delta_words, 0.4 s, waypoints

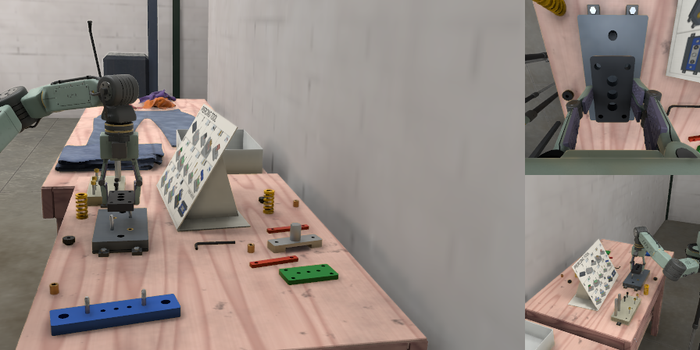R -315 401 1307, 0 100 0, 98 0 21, 58. Base. Camera 497, 1 25 97, 100 -4 0

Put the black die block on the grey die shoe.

R left 1 down 2 tipaway 0 close 8
